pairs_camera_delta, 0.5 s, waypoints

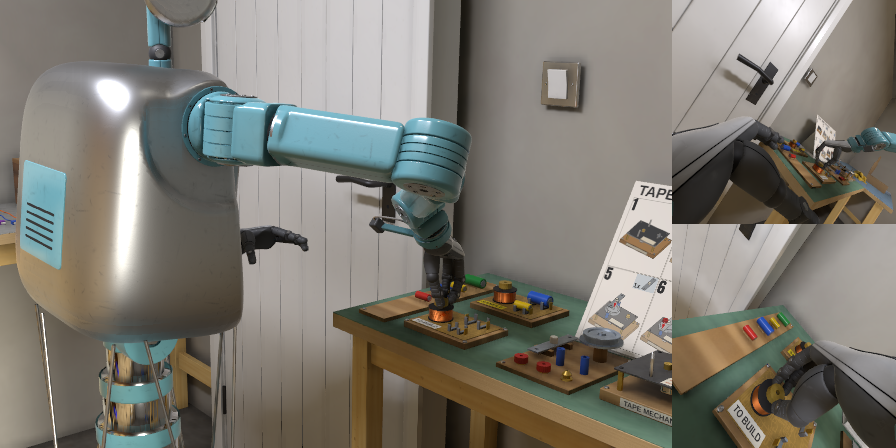R 193 134 1537, 1 98 22, 64 -17 75, 13, tips 9 31 123, 24 61 126, 6 58 124. L -119 55 1748, 50 33 -80, -86 29 -42, 96, tips 15 12 123, 21 -106 124, 4 -106 125. Base. Camera 1342, 0 -98 -22

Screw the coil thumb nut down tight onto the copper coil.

R: position x=-2 y=-1 z=+1 rotation rx=-0.1 ry=+0.1 rz=+0.2 grip=-1 thumb thumb_x=+1 thumb_y=-1 thumb_z=+0 index index_x=+0 index_y=+0 index_z=+0 middle middle_x=+0 middle_y=+0 middle_z=+0 | L: position x=+0 y=+0 z=+0 | base forward=+0 left=+0 turn_left=+0.0
